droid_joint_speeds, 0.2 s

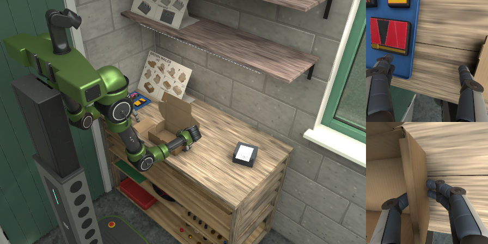R joints 6 10 81 51 -87 76, 565 -161 880, 21 17 -96, 4 -98 -17, 3, tips 0 -15 144, 12 5 144, -12 5 144. L joints 14 7 92 29 -94 77, 548 306 906, 20 22 -95, 5 -98 -22, 126, tips 0 75 146, 12 -74 147, -12 -74 147. Torso joints 741. Camera -544 -1165 2274, 58 53 -62, 67 -74 0

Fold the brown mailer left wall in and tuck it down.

[-0.22, -0.03, 0.16, -0.33, 0.08, 0.30, 1.00, 0.000, -0.120, 0.065, 0.000, 0.095, 0.059, 0.000, 0.101, 0.063, 0.00, 0.00, 0.00, 0.00, 0.00, 0.00, 0.00, 0.000, 0.000, 0.000, 0.000, 0.000, 0.000, 0.000, 0.000, 0.000, 0.000]
